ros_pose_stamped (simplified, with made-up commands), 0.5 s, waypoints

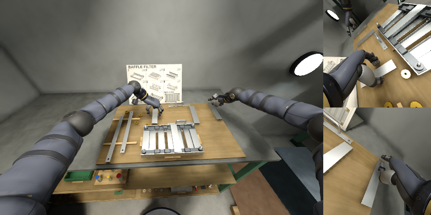R 701 -374 897, 0 0 -100, 100 4 0, 40, tips 26 84 89, 25 136 106, 4 142 112, -10 37 59, -21 38 54. L 645 43 902, 0 0 -100, 1 100 0, 45, tips 15 -17 124, 24 -76 125, 6 -76 125, -9 -41 66, -21 -39 60. Base. Camera 135 -1 1399, 76 0 -65, -1 -100 0
right_pose: {position: {x: 0.7013, y: -0.3742, z: 0.8972}, orientation: {x: -0.693, y: -0.720, z: 0.001, w: 0.002}}
right_gripper: {position: 0.0401}
right_thumb: {thumb_x: 0.0260, thumb_y: 0.0839, thumb_z: 0.0888}
right_index: {index_x: 0.0249, index_y: 0.1356, index_z: 0.1059}
right_middle: {middle_x: 0.0042, middle_y: 0.1424, middle_z: 0.1117}
right_ring: {ring_x: -0.0097, ring_y: 0.0374, ring_z: 0.0592}
right_little: {little_x: -0.0214, little_y: 0.0379, little_z: 0.0544}
left_pose: {position: {x: 0.6448, y: 0.0435, z: 0.9019}, orientation: {x: -0.003, y: -1.000, z: 0.000, w: 0.001}}
left_gripper: {position: 0.0447}
left_thumb: {thumb_x: 0.0151, thumb_y: -0.0166, thumb_z: 0.1242}
left_index: {index_x: 0.0238, index_y: -0.0764, index_z: 0.1254}
left_middle: {middle_x: 0.0061, middle_y: -0.0763, middle_z: 0.1253}
left_ring: {ring_x: -0.0095, ring_y: -0.0406, ring_z: 0.0662}
left_little: {little_x: -0.0212, little_y: -0.0393, little_z: 0.0596}
base: {forward: 0.0000, left: 0.0000, turn_left: 0.000}

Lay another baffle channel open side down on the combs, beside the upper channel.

right_pose: {position: {x: 0.7016, y: -0.3734, z: 0.8868}, orientation: {x: -0.693, y: -0.721, z: 0.002, w: -0.001}}
right_gripper: {position: 0.0394}
right_thumb: {thumb_x: 0.0260, thumb_y: 0.0838, thumb_z: 0.0879}
right_index: {index_x: 0.0252, index_y: 0.1360, index_z: 0.1054}
right_middle: {middle_x: 0.0042, middle_y: 0.1429, middle_z: 0.1119}
right_ring: {ring_x: -0.0098, ring_y: 0.0373, ring_z: 0.0589}
right_little: {little_x: -0.0212, little_y: 0.0373, little_z: 0.0544}
left_pose: {position: {x: 0.6445, y: 0.0438, z: 0.9027}, orientation: {x: -0.003, y: -1.000, z: 0.000, w: 0.001}}
left_gripper: {position: 0.0444}
left_thumb: {thumb_x: 0.0154, thumb_y: -0.0167, thumb_z: 0.1245}
left_index: {index_x: 0.0237, index_y: -0.0763, index_z: 0.1256}
left_middle: {middle_x: 0.0061, middle_y: -0.0765, middle_z: 0.1254}
left_ring: {ring_x: -0.0095, ring_y: -0.0406, ring_z: 0.0655}
left_little: {little_x: -0.0210, little_y: -0.0393, little_z: 0.0597}
